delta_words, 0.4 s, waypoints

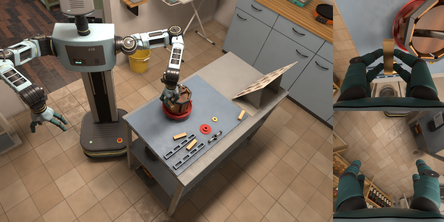R -447 944 583, 0 100 0, 99 0 12, 112, tips 19 -66 131, 19 66 131, -19 66 131, -19 -66 131. L 112 1067 863, 2 100 -1, 84 -1 55, 16, tips 19 16 130, 19 -16 131, -19 -16 131, -19 16 131. Base. Camera 1285, 7 80 60, 100 -9 0

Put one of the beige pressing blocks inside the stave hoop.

R right 0 tipaway 0 L right 12 up 6 away 70 tipaway 1 cw 2 tipleft 1 close 14t500488495i500519491m500519491r500481492 B500500500
